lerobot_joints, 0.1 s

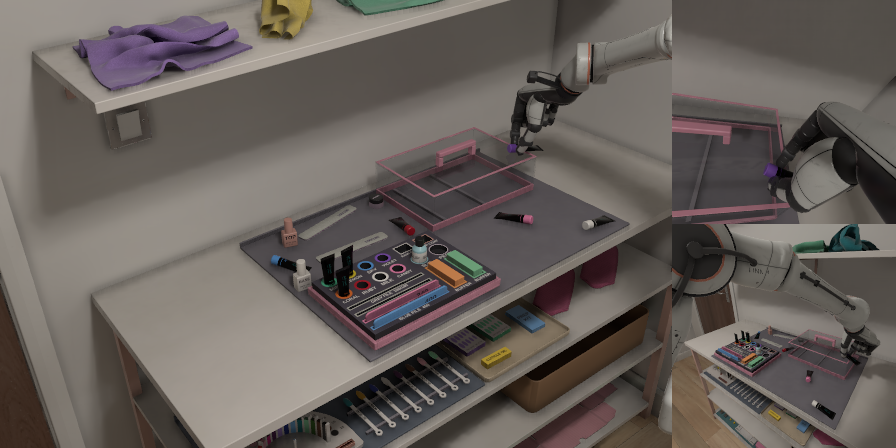R joints 43 28 90 11 26 -8, 645 -447 122, 22 15 -96, 63 -77 3, 7, tips 22 45 176, 23 82 178, 9 64 89, -14 61 79, -31 59 72. Torso joints 436. Base. Camera 153 1184 931, 45 -72 -52, -86 -51 -5
{"j1.pos": 42.7, "j2.pos": 27.8, "j3.pos": 89.8, "j4.pos": 11.4, "j5.pos": 26.5, "j6.pos": -8.0, "grip.pos": 5, "thumb_x.pos": 22.4, "thumb_y.pos": 45.3, "thumb_z.pos": 176.4, "index_x.pos": 22.7, "index_y.pos": 82.0, "index_z.pos": 178.4, "middle_x.pos": 9.3, "middle_y.pos": 64.4, "middle_z.pos": 88.6, "ring_x.pos": -14.2, "ring_y.pos": 61.2, "ring_z.pos": 79.2, "little_x.pos": -31.2, "little_y.pos": 59.2, "little_z.pos": 72.1, "t1.pos": 435.5, "forward.pos": 0.0, "left.pos": 0.0, "turn_left.pos": 0.0}

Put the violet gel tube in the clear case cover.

{"j1.pos": 42.7, "j2.pos": 27.8, "j3.pos": 89.8, "j4.pos": 11.4, "j5.pos": 26.4, "j6.pos": -8.0, "grip.pos": 3, "thumb_x.pos": 22.4, "thumb_y.pos": 45.3, "thumb_z.pos": 175.4, "index_x.pos": 22.7, "index_y.pos": 81.0, "index_z.pos": 178.4, "middle_x.pos": 9.3, "middle_y.pos": 64.4, "middle_z.pos": 89.6, "ring_x.pos": -14.4, "ring_y.pos": 61.6, "ring_z.pos": 78.8, "little_x.pos": -30.4, "little_y.pos": 58.8, "little_z.pos": 72.1, "t1.pos": 435.5, "forward.pos": -0.1, "left.pos": 0.0, "turn_left.pos": 0.0}
